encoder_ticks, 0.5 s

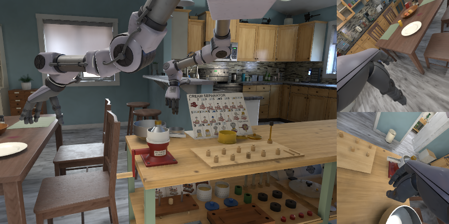R joints -8 56 74 87 -85 -116, 270 -578 998, 1 -12 -99, -10 99 -12, 17, tips 15 30 125, 22 62 126, 5 63 125, -11 40 66, -27 38 60. L joints 34 -19 55 157 54 -167, 641 -27 1046, 0 0 -100, -100 0 0, 96, tips 15 12 123, 26 -105 124, 5 -106 125, -16 -106 122, -40 -102 103. Torso joints 712. Base. Camera 23 682 1241, 22 -96 -19, -97 -23 0
1952,2684,2885,3040,1083,731,17,15,30,125,22,62,126,5,63,125,-11,40,66,-27,38,60,2431,1837,2671,3833,2658,150,96,15,12,123,26,-105,124,5,-106,125,-16,-106,122,-40,-102,103,712,0,0,2048

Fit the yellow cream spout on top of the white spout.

1612,2863,2842,3411,1312,567,17,15,31,125,22,62,126,5,62,125,-11,40,66,-27,38,60,2431,1837,2672,3831,2658,150,96,15,12,123,26,-105,124,5,-106,125,-16,-106,122,-40,-102,103,712,0,0,2048
